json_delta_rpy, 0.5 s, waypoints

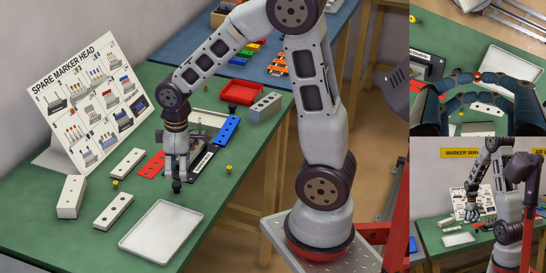R 564 -263 111, 0 2 -100, 46 89 1, 10, tips 18 -14 130, 18 13 130, -18 8 128, -18 -8 128. Base. Camera 1003 909 1078, -33 -76 -56, -91 41 0

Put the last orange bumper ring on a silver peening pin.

{"arm": {"position": {"x": -83.0, "y": -131.3, "z": 22.8}, "rotation": {"roll": -0.4, "pitch": 0.8, "yaw": -40.2}, "grip": 0.00, "thumb": {"thumb_x": 0.0, "thumb_y": 3.0, "thumb_z": -1.6}, "index": {"index_x": 0.0, "index_y": -4.4, "index_z": -1.9}, "middle": {"middle_x": 0.0, "middle_y": 0.2, "middle_z": -0.4}, "ring": {"ring_x": 0.0, "ring_y": -0.4, "ring_z": -0.7}}, "base": {"forward": -0.1, "left": 0.1, "turn_left": 0.0}}
